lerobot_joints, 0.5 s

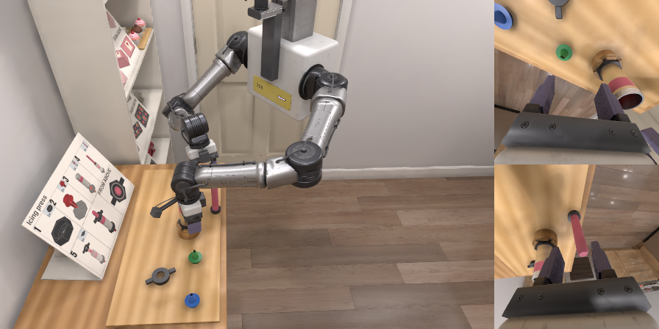R joints 57 6 -60 98 62 -100 7, 466 84 181, -1 29 -96, -94 33 11, 46. L joints 85 34 -93 76 88 -83 -155, 626 218 165, 0 0 -100, -31 -95 0, 68. Torso joints 408. Base. Camera 991 884 1031, -50 -57 -65, -76 65 1
{"right_j1.pos": 57.2, "right_j2.pos": 6.3, "right_j3.pos": -59.6, "right_j4.pos": 98.0, "right_j5.pos": 62.4, "right_j6.pos": -100.2, "right_j7.pos": 6.7, "right_grip.pos": 49, "left_j1.pos": 85.3, "left_j2.pos": 33.5, "left_j3.pos": -93.2, "left_j4.pos": 76.2, "left_j5.pos": 87.6, "left_j6.pos": -83.4, "left_j7.pos": -155.4, "left_grip.pos": 72, "t1.pos": 407.9, "forward.pos": 0.0, "left.pos": 0.0, "turn_left.pos": 0.0}

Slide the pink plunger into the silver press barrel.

{"right_j1.pos": 66.5, "right_j2.pos": 1.1, "right_j3.pos": -70.5, "right_j4.pos": 91.0, "right_j5.pos": 63.9, "right_j6.pos": -100.9, "right_j7.pos": 22.1, "right_grip.pos": 49, "left_j1.pos": 79.6, "left_j2.pos": 34.9, "left_j3.pos": -93.6, "left_j4.pos": 62.1, "left_j5.pos": 86.9, "left_j6.pos": -77.2, "left_j7.pos": -158.3, "left_grip.pos": 72, "t1.pos": 407.7, "forward.pos": -0.1, "left.pos": 0.0, "turn_left.pos": 0.0}
